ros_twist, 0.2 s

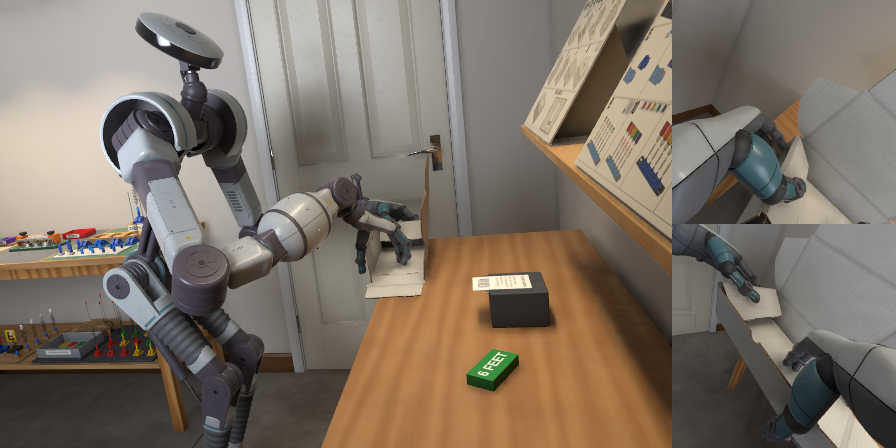R 616 -38 23, -1 4 -100, 85 53 1, 99, tips 21 -1 153, 30 118 155, 6 118 154. L 667 181 59, 49 -77 -41, -77 -60 21, 54, tips 33 -19 153, 30 -98 154, 6 -90 154. Base. Camera 871 -1488 495, -24 94 -23, 97 22 -13

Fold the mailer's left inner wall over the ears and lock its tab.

right_twist: {linear: {x: 0.000, y: 0.000, z: 0.000}, angular: {x: 0.00, y: 0.00, z: 0.00}}
right_gripper: {position: 0.097}
right_thumb: {thumb_x: 0.000, thumb_y: 0.000, thumb_z: 0.000}
right_index: {index_x: 0.000, index_y: 0.000, index_z: 0.000}
right_middle: {middle_x: 0.000, middle_y: 0.000, middle_z: 0.000}
left_twist: {linear: {x: 0.003, y: -0.010, z: 0.002}, angular: {x: -0.05, y: -0.02, z: -0.22}}
left_gripper: {position: 0.041}
left_thumb: {thumb_x: 0.000, thumb_y: 0.000, thumb_z: 0.000}
left_index: {index_x: 0.000, index_y: 0.000, index_z: 0.000}
left_middle: {middle_x: 0.000, middle_y: 0.000, middle_z: 0.000}
cmd_vel: {linear: {x: 0.000, y: 0.000}, angular: {z: 0.00}}
